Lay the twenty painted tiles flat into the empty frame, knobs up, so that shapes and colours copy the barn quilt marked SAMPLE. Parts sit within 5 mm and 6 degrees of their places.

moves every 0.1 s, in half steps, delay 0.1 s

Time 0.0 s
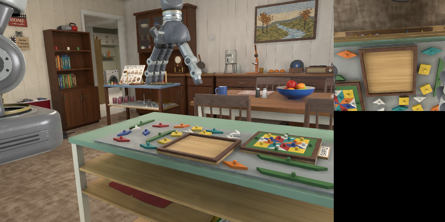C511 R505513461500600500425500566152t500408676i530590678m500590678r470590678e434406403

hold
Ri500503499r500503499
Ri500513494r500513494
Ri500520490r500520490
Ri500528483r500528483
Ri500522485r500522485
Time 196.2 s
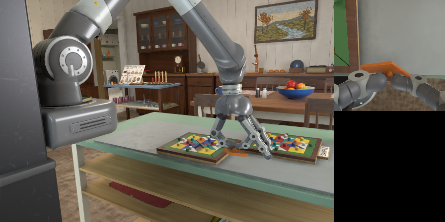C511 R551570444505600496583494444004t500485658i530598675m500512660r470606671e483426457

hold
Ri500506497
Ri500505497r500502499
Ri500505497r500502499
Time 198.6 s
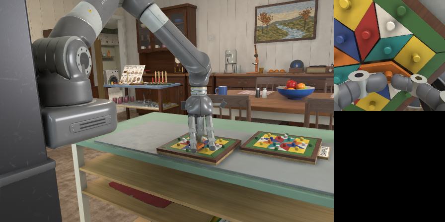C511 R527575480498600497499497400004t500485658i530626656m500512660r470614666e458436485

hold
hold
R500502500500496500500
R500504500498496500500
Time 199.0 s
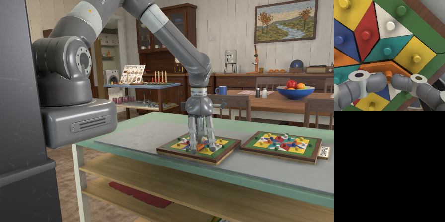C511 R527575480498600497500497400004t500485658i530626656m500512660r470614666e458436485

R500506500
R498510500
R500512498
R500510500
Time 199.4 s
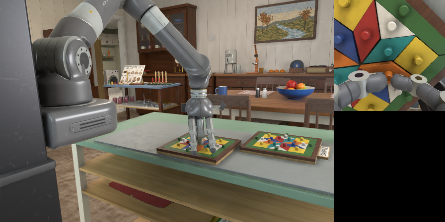C511 R527577480498600496500496400004t500485658i530626656m500512660r470614666e459438486

R500508500
R500506500
hold
hold
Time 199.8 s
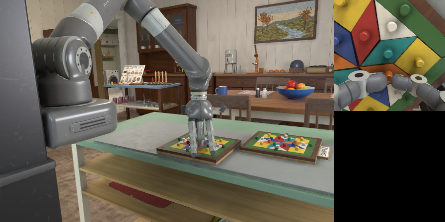C511 R527579480498600496501496400004t500485658i530626656m500512660r470614666e459438487

Rt500504498i500501499m500495498
Rt500501499i500500499m500498499r500501499
Rt500499500i500499500m500501500r500501500
Rt500498500m500502500r500501500
Rt500496500i500503498m500504500
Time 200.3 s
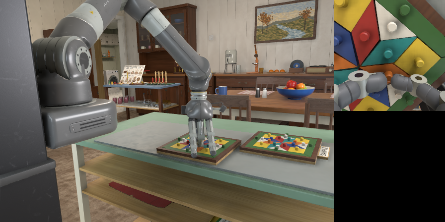C511 R527579480498600496500496400005t500484658i530622659m500512660r470613667e459438487

Rt500493500m500507500r500503498
Rt500491500i500504496m500510500r500506495
Ri500501499
Rr500507494
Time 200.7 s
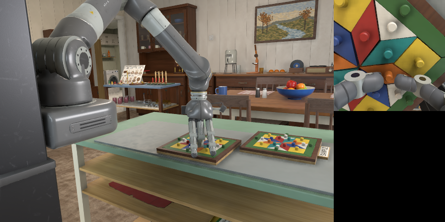C511 R527579480498600496500496400020t500477658i530625656m500520660r470617664e459438487

Rr500506495
hold
hold
Rr500501499
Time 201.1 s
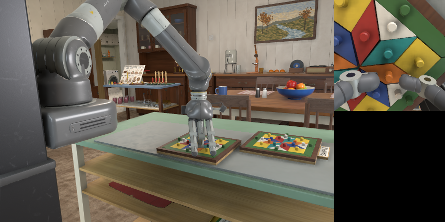C511 R527579480498600496500496400026t500474658i530625657m500524660r470624658e459438487

hold
R500496500
R500478500
R498460498r500502498
R492448491
R489440484
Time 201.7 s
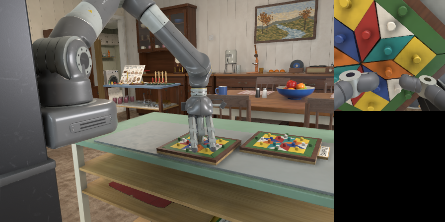C511 R526573480498600496500496400027t500474658i530625657m500524660r470623659e456433483

R484438474500502502500
R478440465500504500500
R473444460498506500500
R471446458498506502500
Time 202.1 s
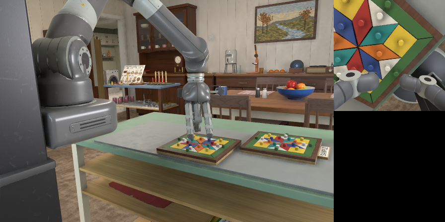C511 R522559474499600497498497400027t500474658i530625657m500524660r470623659e448423475

R474452462498504502500
R478460465498504500500
R484474476
R488484486498502502500
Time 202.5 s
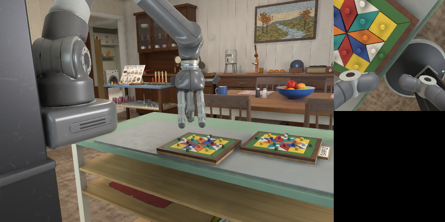C511 R517549465499600497495496400027t500474658i530625657m500524660r470623659e442416466

R495492493
hold
R500502500500500500500
hold
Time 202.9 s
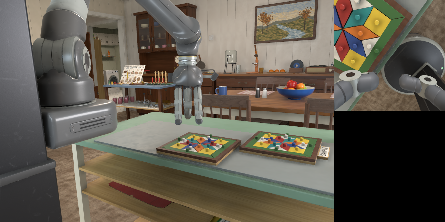C511 R516547464498600496494496400027t500474658i530625657m500524660r470623659e441415465

hold
hold
hold
hold
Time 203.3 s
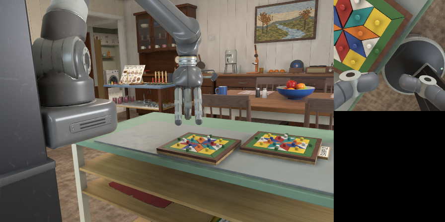C511 R516548464498600496494496400027t500474658i530625657m500524660r470623659e441415465

hold
hold
hold
hold
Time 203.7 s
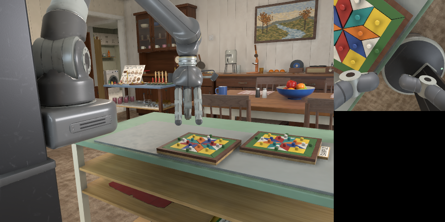C511 R516548464498600496494496400027t500474658i530625657m500524660r470623659e441415465

done
